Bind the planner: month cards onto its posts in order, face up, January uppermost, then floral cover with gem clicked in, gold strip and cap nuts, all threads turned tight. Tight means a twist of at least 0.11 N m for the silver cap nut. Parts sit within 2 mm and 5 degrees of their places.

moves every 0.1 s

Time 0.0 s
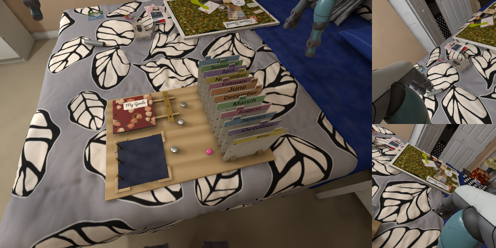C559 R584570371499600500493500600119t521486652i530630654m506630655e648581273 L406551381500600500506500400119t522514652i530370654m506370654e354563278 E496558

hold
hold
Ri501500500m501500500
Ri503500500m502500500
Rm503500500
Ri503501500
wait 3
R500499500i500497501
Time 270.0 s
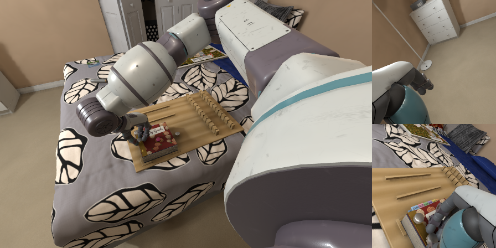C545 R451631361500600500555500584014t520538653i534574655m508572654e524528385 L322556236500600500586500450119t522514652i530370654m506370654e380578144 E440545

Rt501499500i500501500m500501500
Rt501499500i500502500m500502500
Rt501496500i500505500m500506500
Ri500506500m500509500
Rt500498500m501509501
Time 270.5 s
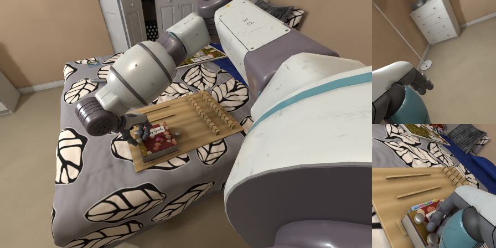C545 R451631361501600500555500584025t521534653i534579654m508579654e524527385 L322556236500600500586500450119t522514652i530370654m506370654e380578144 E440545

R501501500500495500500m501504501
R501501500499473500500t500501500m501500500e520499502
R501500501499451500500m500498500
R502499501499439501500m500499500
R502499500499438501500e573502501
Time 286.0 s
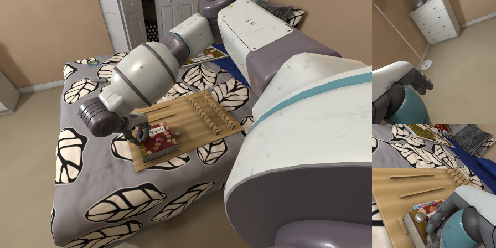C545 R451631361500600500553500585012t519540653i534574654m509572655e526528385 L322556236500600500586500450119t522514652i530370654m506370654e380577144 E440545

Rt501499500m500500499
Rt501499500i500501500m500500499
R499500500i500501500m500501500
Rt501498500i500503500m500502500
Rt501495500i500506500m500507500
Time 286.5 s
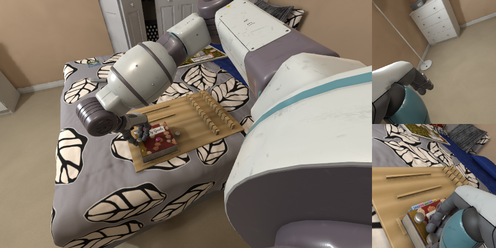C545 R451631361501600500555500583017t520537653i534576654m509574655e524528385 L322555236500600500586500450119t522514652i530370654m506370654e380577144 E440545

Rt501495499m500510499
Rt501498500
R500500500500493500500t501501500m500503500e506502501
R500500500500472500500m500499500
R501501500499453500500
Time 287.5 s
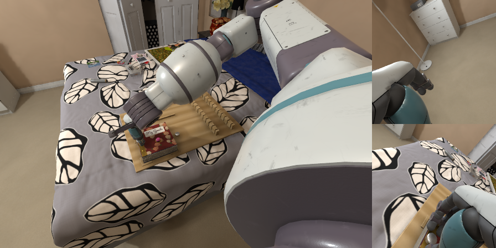C545 R451631361502600500439501579024t521535653i534581654m509579653e558528385 L322556236500600500586500450119t522514652i530370654m506370654e380578144 E440545

R501502500498453501500m501502501
R500502501498457501500
R500502502498463501500m501503502
R500502502498468501500e524509494
R500501501498470501500
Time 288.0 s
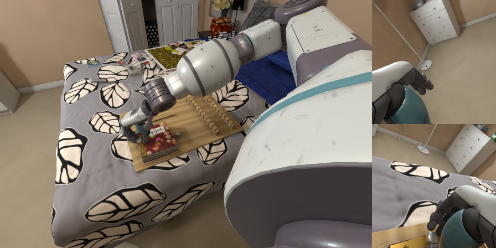C545 R451632361502600501403502524025t521535653i534581654m510582655e578532381 L322556236500600500586500450119t522514652i530370654m506370654e380577144 E440545

R501500500498471501500m499499499e506496498 Le500500500
R500500501498473501500
R499500501498475500500
R499501501499476500500
R499500500499475500500
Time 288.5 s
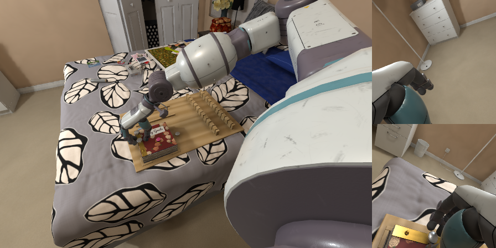C545 R451632362501600500402501478025t521535653i534581654m509580654e577528381 L322556236500600500586500450119t522514652i530370654m506370654e380577144 E440545

R500500500499475500500e490500503
R499499501499473500500e489507504
R500501501499472499500
R499500500499471500500
R500500500499467500500
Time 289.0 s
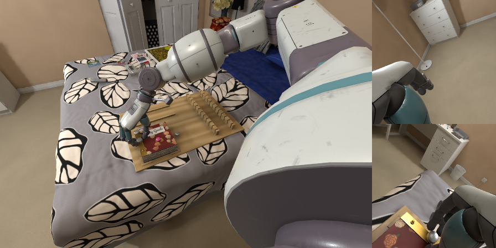C545 R451631361500600500424500435025t521535653i534581654m509580654e570528383 L322555236500600500586500450119t522514652i530370654m506370654e380577144 E440545

R499500500499461499500
R499500500499455499500
R498501500499449499500
R498500500499444499500
R498500499499441499500
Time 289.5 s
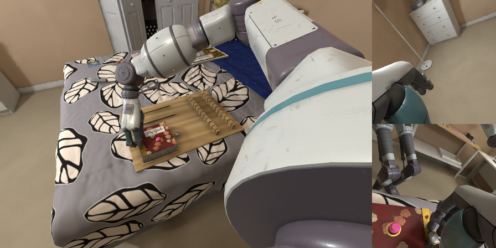C545 R450631361500600499501499400025t521535653i534581654m509580654e546526386 L322555236500600500586500450119t522514652i530370654m506370654e380577144 E440545

R499500499500440499500
R500500500500440499500e443495495 Le501500500
R500500500501440499500t500501500i500499500m500499500
R500500500501440499500t500505500i500496500m500496500
R499500500501443499500
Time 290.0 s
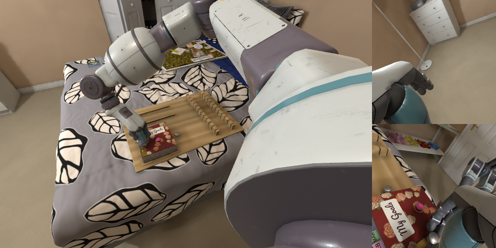C545 R450632361500600498587499451020t522537653i534578654m509578654e520523383 L322556236500600500586500450119t522514652i530370654m506370654e380578144 E440545

R499499500502462499500t500505500i500496500m500496500
R500499501502483499500t500504500i500496500m500496500
Rt500504500i500501500m500496500
Rt500499500i500501500m500496500
Rt500503499i499498500m500500499
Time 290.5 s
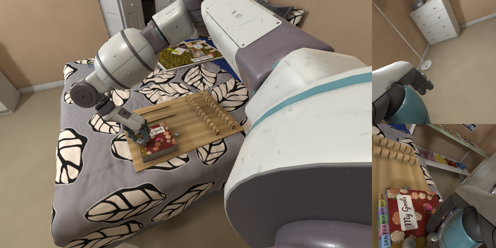C545 R450632361501600499596499474015t521540654i534577655m509574655e514521382 L322556236500600500586500450119t522514652i530370654m506370654e380578144 E440545

Rt501509497i499495499m500498498
R500501501501511500500t502514496i499493498m500496498
R500501501501533500500t501510498i500496499m500496499
R501500501501551500500t501509498
R501500501500558500500t502510497i499495498m500496498
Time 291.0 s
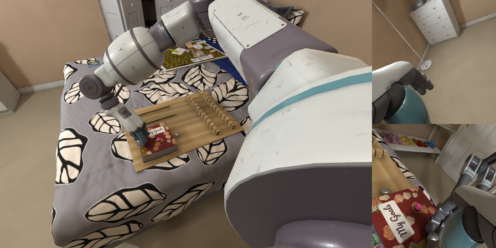C545 R450632361501600501572500431012t520542653i534575655m509574654e519523383 L322556236500600500586500450119t522514652i530370654m506370654e380578144 E440545

R501501501500559501500t503511497m500495498
R501501501500560501500t503512496i499495498
R502500501500560501500
R502500501500560501500
R502500500500558501500
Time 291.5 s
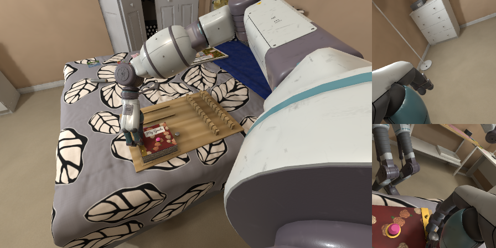C545 R450632362502600501477501403011t521543653i534575654m509574654e546526386 L322556236500600500586500450119t522514652i530370654m506370654e380578144 E440545

R501500500500554501500
R501500500500550502500e557508492
R501500500501542502500
R501500499501534501500
R500500500501530501500
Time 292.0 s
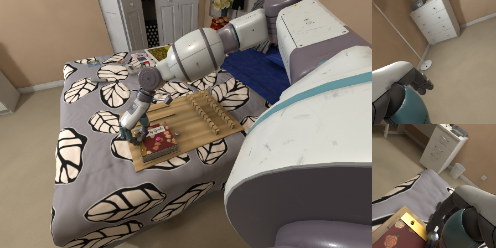C545 R451631362502600500417502445011t521543652i534575654m509573654e569527383 L322555235500600500586500450119t522514652i530370654m506370654e380577145 E440545

R500500500500529501500
R500500500500527501500
R500500500501526501500t503511497i498493498e515505496
R500500499501525501500
R499500499501525500500e511510498
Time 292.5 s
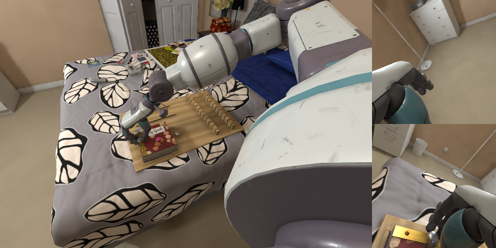C545 R451631361501600499401501488011t522543653i534575654m509573654e578529380 L322555236500600500586500450119t522514652i530370654m506370654e380577145 E440545

R499500500501525500500
R500500500501527500500
R500500500501528501500
R499500500501529500500
R499500500501531500500
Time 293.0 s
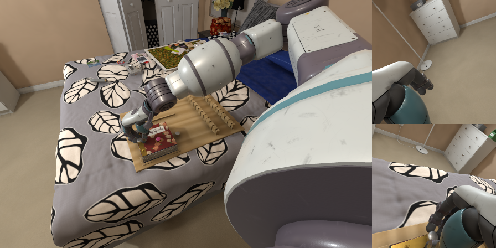C545 R451631361501600499407502536011t522542653i534575654m509572654e579532380 L322555236500600500586500450119t522514652i530370654m506370654e380577145 E440545

R499499500501536500500
R499499500501540500500
R498499501501543500500e450491510
R498500500501548499500
R498500500501553499500
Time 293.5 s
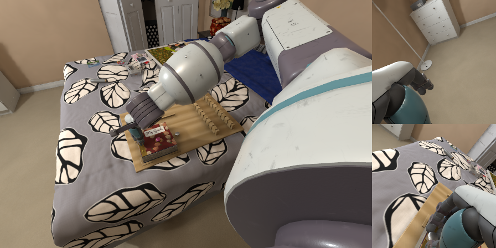C545 R451632361500600498448501586011t522541653i534574654m509572653e560528385 L322555236499600500586500450119t522514652i530370654m506370654e380577145 E440545

R498500500502556498500e422493505 Le501501500
R498499501502558498500
R498500501501559498500
R498500501501555498500t504510498i499497499m500498499
R499500500501536497500t501503499i500501500m500498499
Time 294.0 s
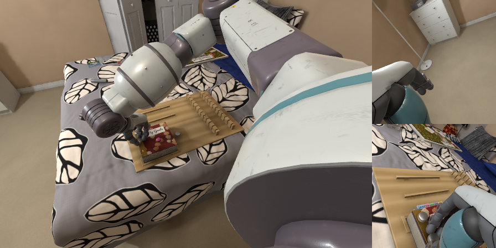C545 R450632361499600500550501587013t521540653i533572653m509575654e528528385 L322556236500600500586500450119t522514652i530370654m506370654e380578145 E440545

R500500499500515497500t500501500m500498500
Rt499500499i500502500m500498499
R501500500500501499500t499500499i500502500m500499499
Rt500500499i500502500m500500499
Rt500498500i500504501m500503500
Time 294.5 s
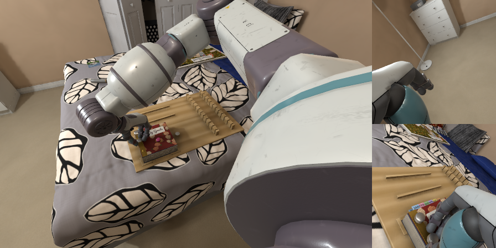C545 R450632361501600500556500583017t521538653i533576654m509575654e524528385 L322556236500600500586500450119t522514652i530370654m506370654e380578145 E440545

Rt500496500m500504499
Ri500502500m500504499
R500500500500484500500t500498500i500501500m500503500e512500502
R500500500499460500500i500502500m500502501
R502500500499443500500t501501500
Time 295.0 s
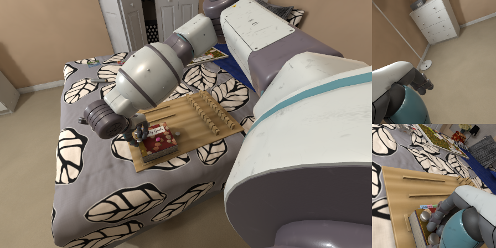C545 R450632361502600499524500597024t520535653i533579654m509580654e529528385 L322556236500600500586500450119t522514652i530370654m506370654e380578145 E440545

R503499500499438501500m500501501e570498503
R502499500499439501500
R502500501499443501500
R501500501499452501500
R500500500499471502500
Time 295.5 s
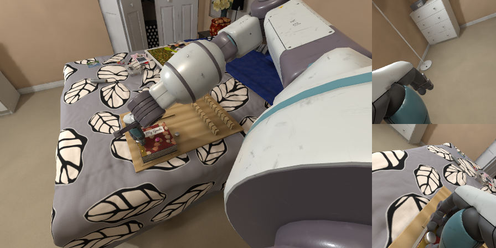C545 R451631361502600500435501576023t521536653i533580654m509579654e561528385 L322556236499600500586500450119t522514652i530370654m506370654e380578145 E440545

Rm501503501
R499502500m500503501
hold
R500502500m500505501
R500502499
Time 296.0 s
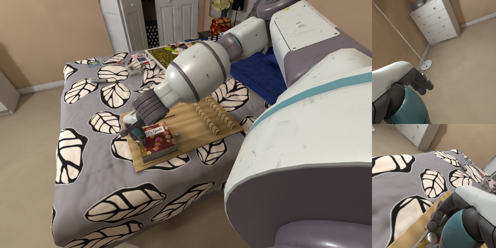C545 R451631361500600500432500573023t521536653i533580654m509579654e566529384 L322556236500600500586500450119t522514652i530370654m506370654e380578145 E440545

R499502499t500501500i500498500m501500501
Rt500504500i500496500m500497501
hold
Rt500504500i500496500m500496500
Rt500499500i500496500m500495500
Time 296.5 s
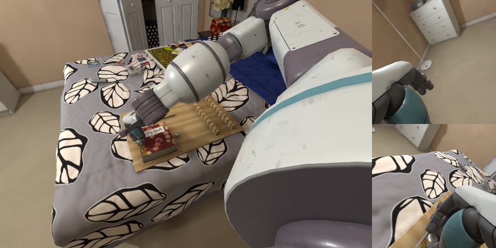C545 R450631361500600500432500573016t521539653i533575654m509576654e565529384 L322556236500600500586500450119t522514652i530370654m506370654e380578145 E440545

Ri500496500m500495500
Rt500498500i500495500m501500500
Rt501506499i500498499m500498499
Rt502516496i499495497m500495497
Rt502523493i498491496m499491496
Rm499490495
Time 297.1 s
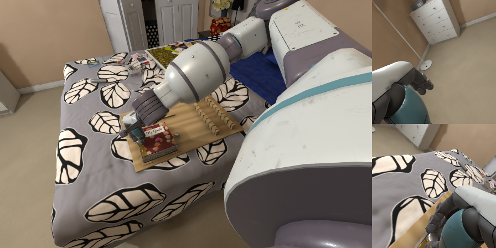C545 R450632361500600500432500573011t521541652i533573654m509573654e565529384 L322556236500600500586500450119t522514652i530370654m506370654e380578145 E440545

R500501500i498490497
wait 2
R500501500500508500500t502520493
R500501500500516500500e482499504
R500501500500520499500
R499500500500519499500
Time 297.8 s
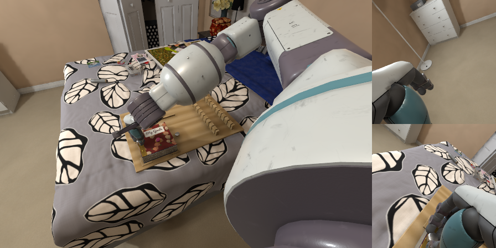C545 R451632361500600499446501584010t520542652i534573654m509572653e560529385 L322556236500600500586500450119t522514652i530370654m506370654e380578145 E440545

R500500500501513499500
hold
hold
R500500501500500500500
Rt506519494i498490496
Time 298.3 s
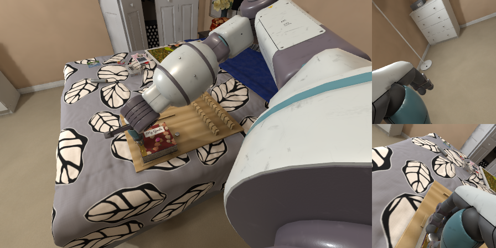C545 R451632360501600500455501589010t518542652i534572654m509572653e555528385 L322556236500600500586500450119t522514652i530370654m506370654e380578145 E440545

R500500501500502500500
R500501501500509500500
R500501501500515500500
R500500500500512500500t507520494m500491497
hold
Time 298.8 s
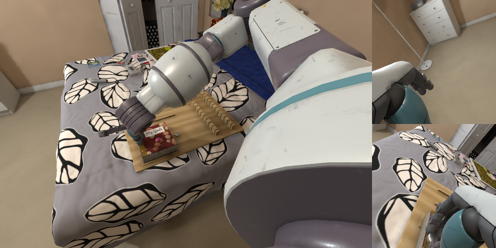C545 R451632361500600500468501595010t518541652i534572654m509572653e550528386 L322556236500600500586500450119t522514652i530370654m506370654e380578145 E440545

hold
hold
R500501501500509499500
R500501501500516500500t508521493m499491496
R500501500500513500500
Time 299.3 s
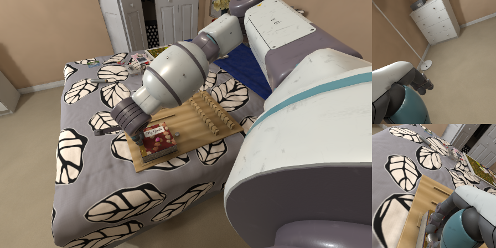C545 R451632361501600499479501598010t518541652i534572654m509572654e545527386 L322556236499600500586500450119t522514652i530370654m506370654e380578145 E440545

hold
hold
hold
R500501501500508500500
R500501501500515500500
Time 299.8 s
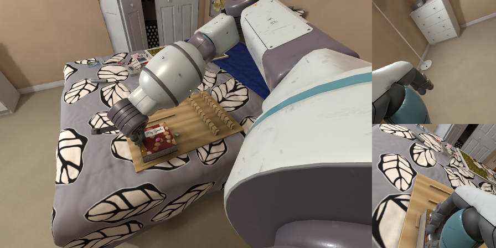C545 R451632361501600499484501599010t522541653i534572653m509573654e543527386 L322556236500600500586500450119t522514652i530370654m506370654e380578145 E440545

R500501500500513499500
hold
hold
hold
R501500501500509500500
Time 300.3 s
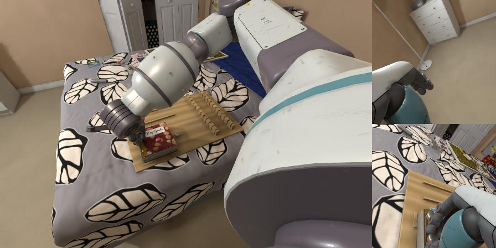C545 R450632361501600499498501600010t521541652i534571653m509573654e538527386 L322556236500600500586500450119t522514652i530370654m506370654e380578145 E440545

R501500501501516500500i498492497m499489495
R501500500501513500500
R500500500
hold
R500500501
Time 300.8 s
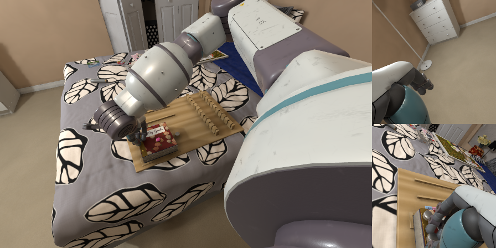C545 R451632361501600500513500599010t521542652i534573654m508571653e534527386 L322556236500600500586500450119t522514652i530370654m506370654e380578145 E440545

R500500501500502500500i498490497m500493497e502505500
R500500501500508500500e495504500
R500501501500514500500
R500500501500512500500
hold
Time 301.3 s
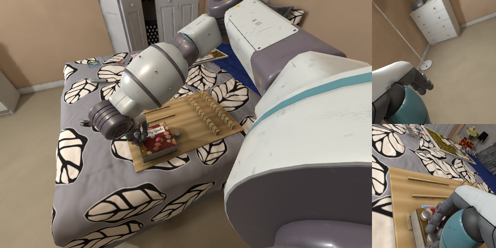C545 R451632361501600500526500597010t520541652i534572654m508572653e531528386 L322556236500600500586500450119t522514652i530370654m506370654e380578145 E440545

hold
hold
R500501501500509500500
R500501501500516500500
R500501501500513499500
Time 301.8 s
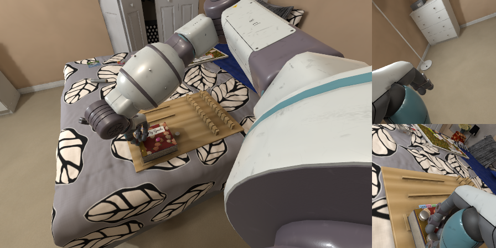C545 R451632361500600500537500593010t522541653i534572654m508572653e528528385 L322556236500600500586500450119t522514652i530370654m506370654e380578145 E440545

hold
hold
hold
R501501500500508500500
R501501500500515500500
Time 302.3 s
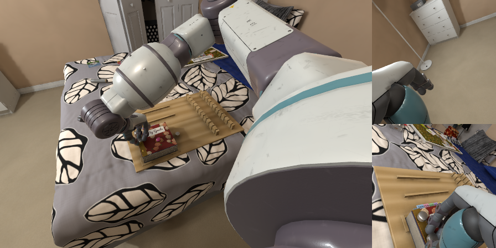C545 R451632361501600500544500590010t522541652i534571654m508572654e526528385 L322556236500600500586500450119t522514652i530370654m506370654e380578145 E440545

R501501501500513500500
hold
hold
Rt504516495i498493497m500493497
Rt501505499i499498499m500498499
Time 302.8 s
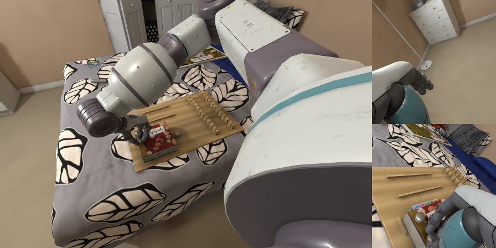C545 R451632361501600500554500584010t521541652i534572654m508572653e525528385 L322556236500600500586500450119t522514652i530370654m506370654e380578145 E440545

Rt500499500i500501500m500501500
hold
R500500500i500501500m500502500
Rt500500499i500501500
Rt500498500i500503500m500504500
Rt501496500i500507500m500506500
Rt501496500
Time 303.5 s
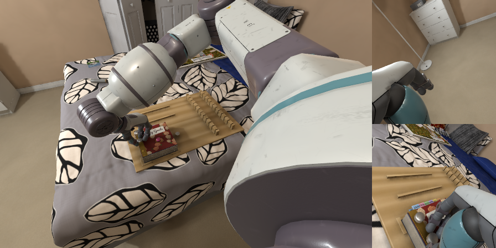C545 R451632361501600500554500584019t520537653i535576654m508576653e525528385 L322556236500600500586500450119t522514652i530370654m506370654e380578145 E440545

Ri499504501m501504501
Rt500500501
hold
hold
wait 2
R500500501500476500500e518500502
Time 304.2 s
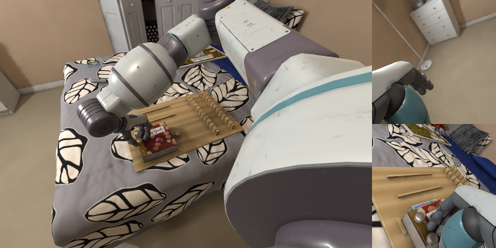C545 R451632361501600500554500584024t521535654i534580655m509580654e525528385 L322556236500600500586500450119t522514652i530370654m506370654e380578145 E440545

R500500501499452500500
R502500501499439500500
R503500500499438501500
R502500500499440501500e579507497
R501500500499444501500
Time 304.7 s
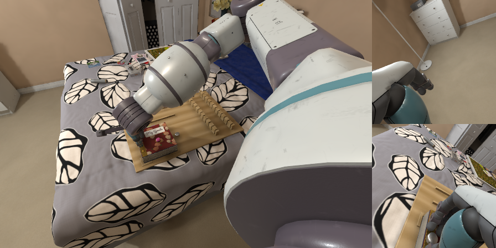C545 R451632361503600500462501592024t521535654i533580655m509580654e551527386 L322556236500600500586500450119t522514652i530370654m506370654e380578145 E440545

R501500501499460502500
R500500500499480502500m501504501
R499502500
Rm500504502
hold
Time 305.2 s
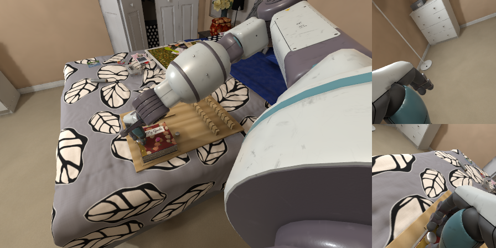C545 R451631361501600501432500573023t521535654i533580655m509579653e566530384 L322556236500600500586500450119t522514652i530370654m506370654e380578145 E440545

R499502500m501505502
R498502499t500502499i500498499m501503501
R498502498t500506500i500495500m500497501
R498502499i500494500m500496500
Rm500495500
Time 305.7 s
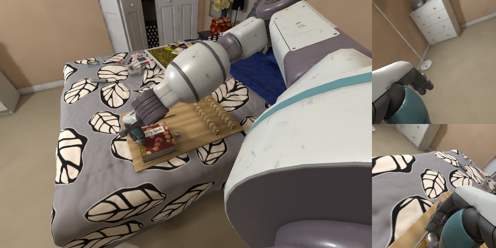C545 R451631361501600500432500573019t521538653i534577655m509578655e565530384 L322556236500600500586500450119t522514652i530370654m506370654e380578145 E440545

Rt500500499i500494500m500494500
Ri500494500m500495500
Rt501508498i500497499m500498499
Rt502518496i499494497m500496497
Rt503526492i498491495m499492495
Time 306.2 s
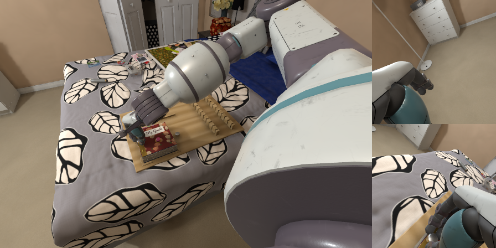C545 R450631361501600500431501573012t521540653i534572655m509573654e565529384 L322556236500600500586500450119t522514652i530370654m506370654e380578145 E440545

Rt503525492i498490496
Ri498489496m499490495
hold
Rt502523492m500490496
hold
R500501501500506500500
R500501501500514500500
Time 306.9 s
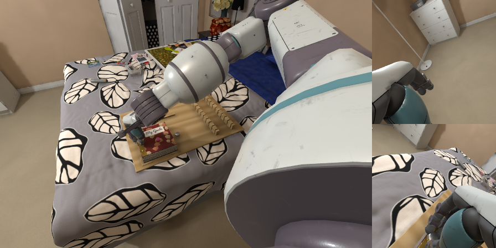C545 R450632360501600500435501576010t521542653i535572654m509574654e564529384 L322556236500600500586500450119t522514652i530370654m506370654e380578145 E440545

R500501501500520500500
R500501501500521500500
R500501501501515500500
hold
Rt507523492i497491497m499489495
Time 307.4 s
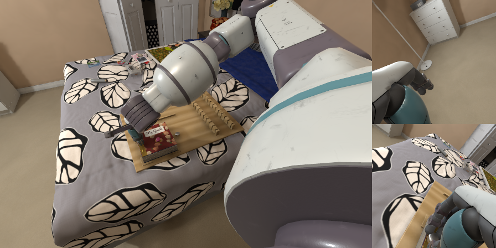C545 R451632360500600500455500589010t518542653i535571654m509574654e555528385 L322556236500600500586500450119t522514652i530370654m506370654e380578145 E440545

hold
hold
R500500501500506500500
R500500501500514500500
R500501501500514499500
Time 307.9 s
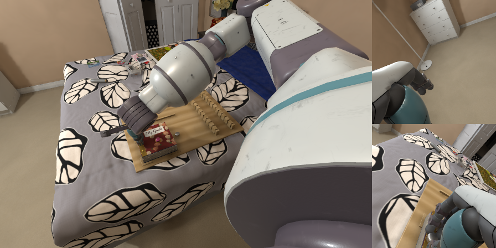C545 R451632360500600500466500594009t518542653i534572655m509572653e552527386 L322556236500600500586500450119t522514652i530370654m506370654e380578145 E440545

Rt508523492i497488495
hold
hold
R500500501500508500500e492502501
R500500501500515500500
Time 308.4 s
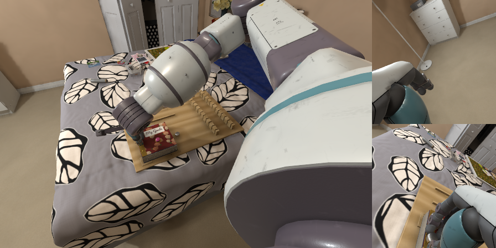C545 R451632361501600500476501597009t518542653i534572654m509572653e548527386 L322556236499600500586500450119t522514652i530370654m506370654e380578145 E440545

R500501501500513500500
Rt511524492
R500500501
hold
R500500501500502500500
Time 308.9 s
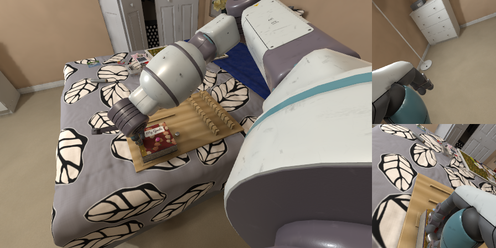C545 R451632361501600500483501599009t518542653i535572654m509572653e544527386 L322556236500600500586500450119t522514652i530370654m506370654e380578145 E440545

R499501501500508500500
R499501501500514499500
R500501501500512499500t512524492
R500501501
R500500501500502500500
